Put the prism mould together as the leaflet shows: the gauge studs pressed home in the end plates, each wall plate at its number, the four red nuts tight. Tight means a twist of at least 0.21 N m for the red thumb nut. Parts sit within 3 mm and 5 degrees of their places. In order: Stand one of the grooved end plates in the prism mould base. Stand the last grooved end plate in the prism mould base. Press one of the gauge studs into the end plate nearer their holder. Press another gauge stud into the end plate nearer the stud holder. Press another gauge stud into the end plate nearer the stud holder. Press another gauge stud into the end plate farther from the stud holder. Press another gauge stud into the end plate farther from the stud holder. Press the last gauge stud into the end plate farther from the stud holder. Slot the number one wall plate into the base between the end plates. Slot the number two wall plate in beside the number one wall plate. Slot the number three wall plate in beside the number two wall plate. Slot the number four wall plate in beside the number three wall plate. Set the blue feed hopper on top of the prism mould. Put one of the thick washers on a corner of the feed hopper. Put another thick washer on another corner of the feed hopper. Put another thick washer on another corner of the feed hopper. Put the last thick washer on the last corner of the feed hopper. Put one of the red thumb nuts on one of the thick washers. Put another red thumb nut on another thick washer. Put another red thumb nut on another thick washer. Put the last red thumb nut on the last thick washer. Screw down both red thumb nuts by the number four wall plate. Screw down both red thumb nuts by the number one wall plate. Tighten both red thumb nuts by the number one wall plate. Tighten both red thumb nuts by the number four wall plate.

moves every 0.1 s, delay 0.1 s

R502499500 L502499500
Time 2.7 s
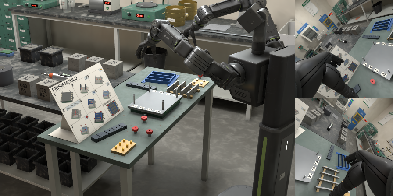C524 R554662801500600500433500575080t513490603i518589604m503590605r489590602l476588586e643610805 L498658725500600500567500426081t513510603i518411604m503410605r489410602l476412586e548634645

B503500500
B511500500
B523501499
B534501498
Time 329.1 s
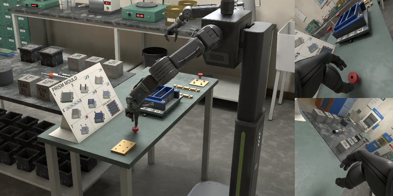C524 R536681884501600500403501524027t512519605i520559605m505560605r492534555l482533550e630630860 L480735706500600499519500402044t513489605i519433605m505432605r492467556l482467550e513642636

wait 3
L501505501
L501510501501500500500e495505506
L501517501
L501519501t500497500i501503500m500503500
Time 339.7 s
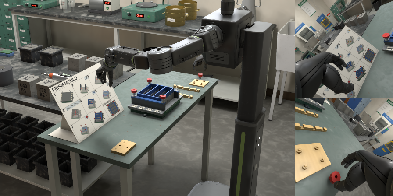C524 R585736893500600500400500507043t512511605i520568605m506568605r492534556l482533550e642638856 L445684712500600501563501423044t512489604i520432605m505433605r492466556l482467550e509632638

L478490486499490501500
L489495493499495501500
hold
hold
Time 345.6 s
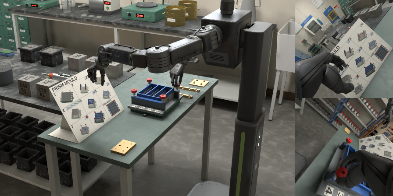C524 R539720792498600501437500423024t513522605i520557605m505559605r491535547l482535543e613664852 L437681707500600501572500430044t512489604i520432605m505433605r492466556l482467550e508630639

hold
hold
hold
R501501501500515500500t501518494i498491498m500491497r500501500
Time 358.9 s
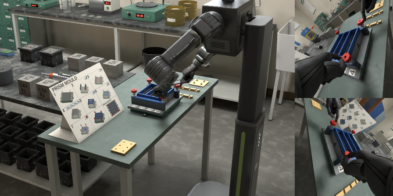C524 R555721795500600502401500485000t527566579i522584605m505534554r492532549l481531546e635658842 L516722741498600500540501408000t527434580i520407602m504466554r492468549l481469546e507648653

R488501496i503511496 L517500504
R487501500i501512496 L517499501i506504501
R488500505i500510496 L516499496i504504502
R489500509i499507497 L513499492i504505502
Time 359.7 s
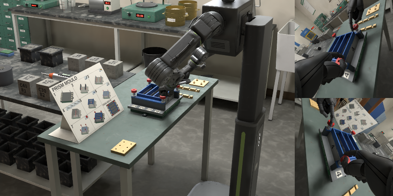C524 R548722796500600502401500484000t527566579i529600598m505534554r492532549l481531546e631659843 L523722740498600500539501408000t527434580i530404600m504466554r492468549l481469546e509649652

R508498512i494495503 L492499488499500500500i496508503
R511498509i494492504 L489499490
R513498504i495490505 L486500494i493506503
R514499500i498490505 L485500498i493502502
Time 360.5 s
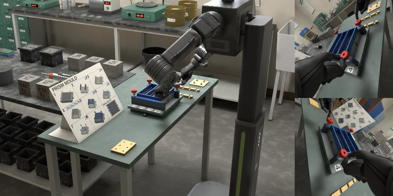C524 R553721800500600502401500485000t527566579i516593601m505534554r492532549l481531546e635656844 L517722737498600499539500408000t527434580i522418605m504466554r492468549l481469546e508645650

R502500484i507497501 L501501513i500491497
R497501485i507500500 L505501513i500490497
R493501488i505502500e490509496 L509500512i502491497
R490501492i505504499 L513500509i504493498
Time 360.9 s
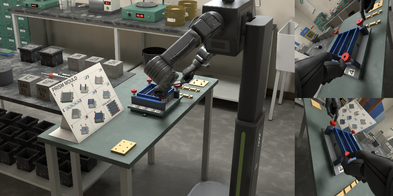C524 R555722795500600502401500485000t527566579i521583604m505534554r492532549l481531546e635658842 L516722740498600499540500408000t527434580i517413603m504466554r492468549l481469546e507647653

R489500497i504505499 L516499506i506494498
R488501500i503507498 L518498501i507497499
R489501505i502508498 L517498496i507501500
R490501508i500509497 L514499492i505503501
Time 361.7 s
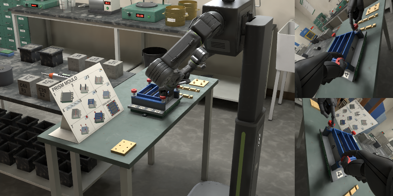C524 R548722795500600502401500483000t527566579i532595600m505534554r492532549l481531546e630660842 L523722740498600499539500408000t527434580i529398597m504466554r492468549l481469546e509649653

R509498513i493501500 L493499488i497509504
R512499509 L490499490i494508504
R513499504i495495503 L487500493i492508504
R513499500i497492504 L484501497i489507504e495493500
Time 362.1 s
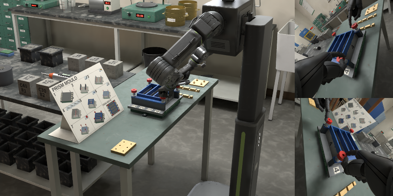C524 R550722800500600502401500484000t527566579i524605596m505534554r492532549l481531546e633656844 L522721737498600499538500407000t527434580i535407600m504466554r492468549l481469546e510646649

R512498495i499491505 L483502501i487506504e494496504
R511499492i501490505 L485502506i488501501e493499507
R509499488i503489505 L491501510i494500500
R508500485i506490505 L497501512i496497499
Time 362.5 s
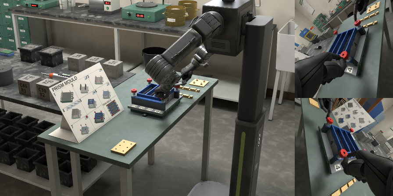C524 R553722799500600502401500486000t527566579i515600598m505534554r492532549l481531546e635656844 L516722737498600499538500408000t527434580i522420605m504466554r492468549l481469546e508645651

R504500483i509488505 L503501511i499496499
R501501482i512489505 L507500510i499494499
R496502482i515490504 L510500509i502492498
R491502485i515496502 L513500507i505490497
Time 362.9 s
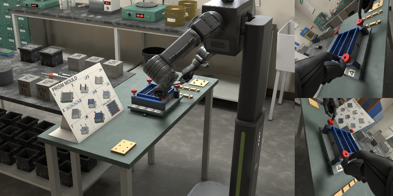C524 R554722797499600502401500487000t527566579i511586603m505534554r492532549l481531546e636657843 L516722741498600499540500408000t527434580i516418605m504466554r492468549l481469546e507647653

R488501494i508499500 L516500505i508493498
R488501501i505502499 L518499503i510494498
R491501506i500504499 L519497499i511499500
R493500509i499507498 L518497493i510502501
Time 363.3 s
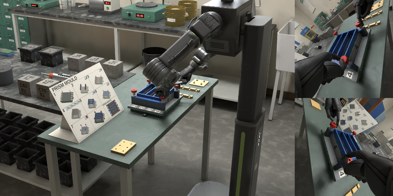C524 R550722793500600502401500484000t527566579i529580605m505534554r492532549l481531546e632661841 L519723743498600499540500409000t527434580i519400598m504466554r492468549l481469546e508650655

R494500511i497510498 L512498488i507503502
R494500515i496510498 L505499486i504505502
R496499517i493509498 L498500487i501507503
R501499519i491507498 L495500489i500509503
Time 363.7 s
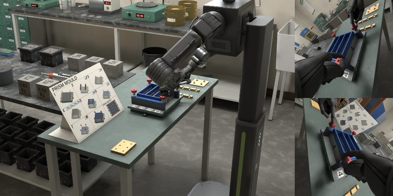C524 R549723795500600502402500483000t527566579i535592601m505534554r492532549l481531546e630660842 L523722739498600499539500408000t527434580i530402599m504466554r492468549l481469546e509649652

R507498517i488503500 L492500491i498506503
R512499513 L491500492i495505503
R515499505i491495503 L488500494i492505503
R514499500 L486501496i490505503
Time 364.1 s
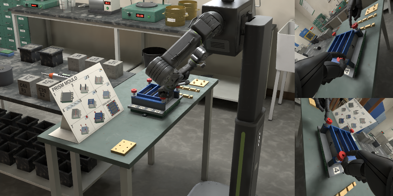C524 R550722800500600502401500484000t527566579i523603597m505534554r492532549l481531546e633657844 L521722737498600500538500407000t527434580i535407601m504466554r492468549l481469546e509646649

R510499498i496492504 L486501498i489503502
Ri499491504 Li489499501
R502500499i501491503 Li493497499
Ri503491503 Li495495498
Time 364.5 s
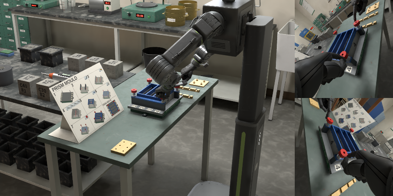C524 R553722800500600502401500485000t527566579i516597600m505534554r492532549l481531546e635655844 L518722736498600499538500408000t527434580i524416605m504466554r492468549l481469546e509645649

Ri504492503 Li496494498
Ri504493502 Li500495499
Ri504496501 Li501494498
Ri505501500
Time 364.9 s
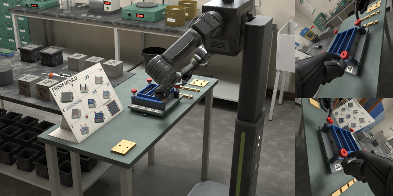C524 R553722800500600502401500485000t527566579i520587603m505534554r492532549l481531546e635655844 L518722736498600499539500408000t527434580i520411603m504466554r492468549l481469546e509645649

R501500499i503504499 Li502495498
Ri503505499 Li502495498
Ri504506498 Li503495498
Ri504507498 Li504494498
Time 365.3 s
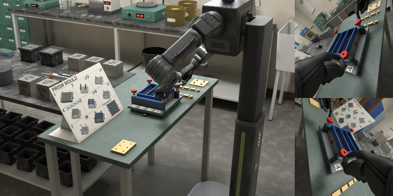C524 R553722800500600502401500485000t527566579i521587603m505534554r492532549l481531546e635655844 L518722736498600499539500408000t527434580i520411603m504466554r492468549l481469546e509645649

Ri505507498
Ri505508497 Li505494498
Ri506507497 Li506493497
R501499496i506507497 L500500502i506492497
R504499493i507508497 L497500505i507492497
R506499489i507509497 L496501509i507491496
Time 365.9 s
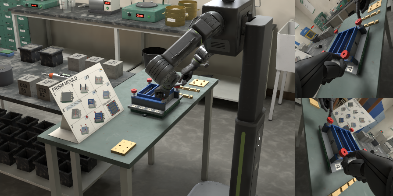C524 R554722800500600502401500485000t527566579i522588603m505534554r492532549l481531546e636655844 L517722736498600499540500408000t527434580i522410603m504466554r492468549l481469546e509645649

R505499485i508510496 L497501512i508491496
R502499484i508509496 L501501513i508492496
R498499484i506512494 L505501514
R494500486 L509500512i508496497
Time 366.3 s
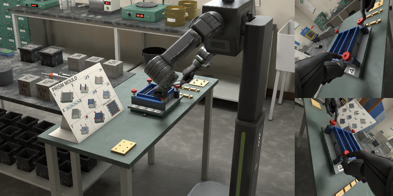C524 R555722795500600502401500485000t527566579i528588603m505534554r492532549l481531546e636658842 L516723740498600499540500408000t527434580i524402599m504466554r492468549l481469546e508647653

R491500489 L512500510e497507510
R489501494 L514500506i504503501e498505507
R488501498i497501500 L515500502i503504502
R489501502i495495503 L514499498i497505503
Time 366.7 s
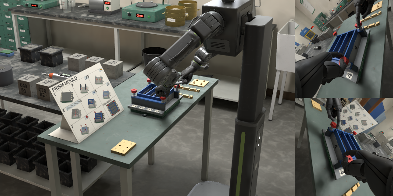C524 R551722793500600502401500484000t527566579i529599598m505534554r492532549l481531546e633661841 L519723743498600499539500408000t527434580i531401599m504466554r492468549l481469546e507649655

R490501505i495494503 L513499494
R492500509i497495503 L510499491i496505503
R495501513i497496502 L507499488i496505502
R499500515i496495502 L503499487i497506503
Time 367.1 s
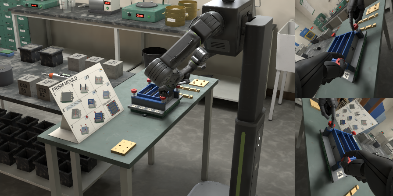C524 R548723795500600502401500484000t527566579i529596600m505534554r492532549l481531546e631661841 L523722740498600499539500408000t527434580i529403600m504466554r492468549l481469546e508650654

R503500515i494496502 L498499487i496507503
R507500514i493494503 L494499488i494506503
R511499511i494490505 L490499490i493506502
R514499507i496489505 L487499493i491505502
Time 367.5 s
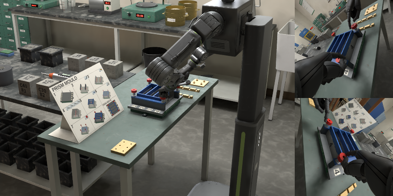C524 R549722799500600502401500484000t527566579i523601598m505534554r492532549l481531546e632658843 L522722737498600499538500407000t527434580i530410602m504466554r492468549l481469546e509647650

R515499502i498487505 L484500496i491502501
R515499498i499486506 L484501501i492499500
R515500493i501484506e507495502 L488501505i496499500
R516500490i503482507 L492500509
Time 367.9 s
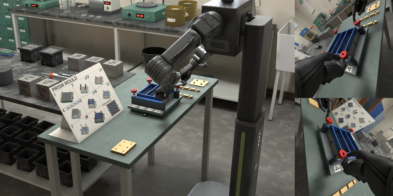C524 R552722800500600502401500485000t527566579i518602597m505534554r492532549l481531546e635656844 L517723736498600499539500408000t527434580i520414604m504466554r492468549l481469546e508645650

R518500486i505479508 L494499512i503494498
R517500481i508482507 L496498515i504494498
R513499475i510475509 L499497518i502496499
R509494474i514479508 L502492516i502498499
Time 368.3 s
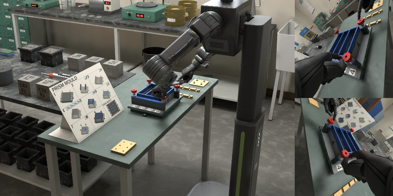C524 R555722797500600503401500488000t527566579i508601596m505534554r492532549l481531546e636657842 L514723742498600499539500408000t527434580i523408602m504466554r492468549l481469546e507647654

R507486477i517475509 L503484509
R507482479i520477508 L502482501
Ri520473508 L502486495
Ri508486502
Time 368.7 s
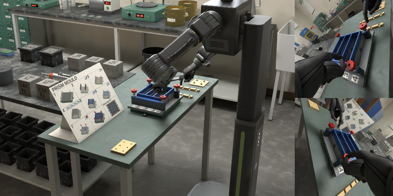C524 R557718791500600502401500487000t527566579i526578605m505534554r492532549l481531546e636659841 L515718744498600499539500408000t527434580i524408602m504466554r492468549l481469546e506646655

Ri499508499
Ri498512498
Ri497511498
Ri498509498 L501500501
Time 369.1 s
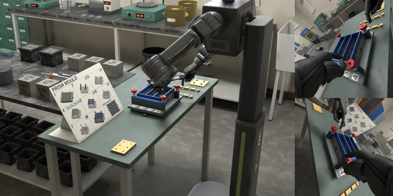C524 R556718792500600502401500485000t527566580i526586604m505534554r492532549l481531546e636658842 L515718744498600499539500408000t527434580i524408602m504466554r492468549l481469546e505646655

hold
hold
R501499499
R501499500
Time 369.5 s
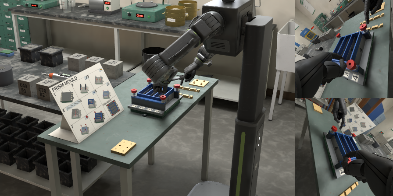C524 R556717791500600502401500484000t527566580i524592602m505534554r492532549l481531546e636658842 L515718744498600499539500408000t527434580i524408602m504466554r492468549l481469546e505646655

hold
hold
hold
hold
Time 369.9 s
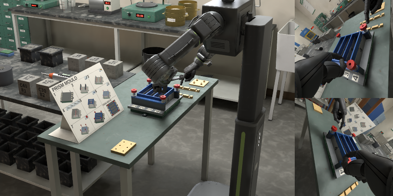C524 R556717791500600502401500484000t527566580i524592602m505534554r492532549l481531546e636658842 L515718744498600499539500408000t527434580i524408602m504466554r492468549l481469546e505646655

R499497501 L493498501e495495503
R495494504 L484497504
R486493511 L468496509
R477493518 L455496513
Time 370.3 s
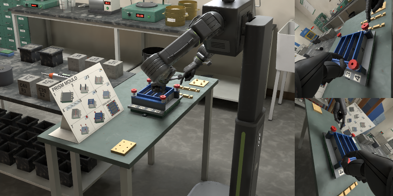C524 R556716792500600502401500484000t527566580i524592602m505534554r492532549l481531546e636658843 L512717745498600499539500408000t527434580i524408602m504466554r492468549l481469546e504645656

R467495526 L444495516
R459497533 L438496517
R454499538 L438498517e482485522
R451499540 L442500517
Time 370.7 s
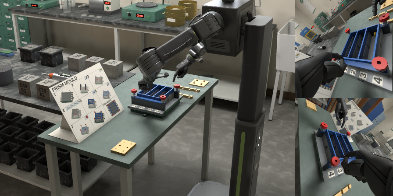C524 R542715803500600502401501484000t527566580i524592602m505534554r492532549l481531546e627657846 L491717751499600499539499408000t527434580i524408602m504466554r492468549l481469546e498640662

R451499540 L453501513
R451499540 L466501510
R454501538 L481501505
R458502534e467497503
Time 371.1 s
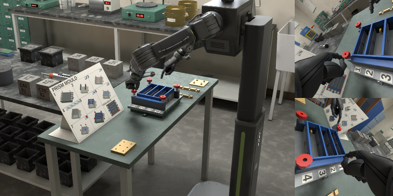C524 R526716816500600502401501484000t527566580i524592602m505534554r492532549l481531546e616656848 L478717755499600499539500408000t527434580i524408602m504466554r492468549l481469546e494637668

R468503526
R477504519
R488503511
hold
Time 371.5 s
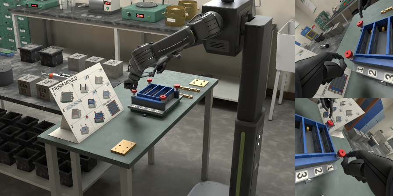C524 R517717823500600502401500484000t527566580i524592602m505534554r492532549l481531546e610655848 L477717755498600499539500408000t527434580i524408602m504466554r492468549l481469546e494638668

R499500501
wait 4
R501500500
R500500501
hold
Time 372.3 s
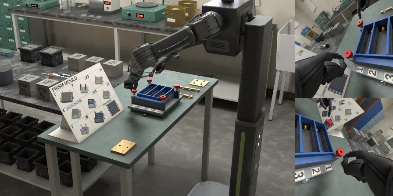C524 R516717824500600502401500484000t527566580i524592602m505534554r492532549l481531546e609656848 L477717755498600499539500408000t527434580i524408602m504466554r492468549l481469546e494638668

hold
hold
R501503499 L501504500
R501507499 L501508501
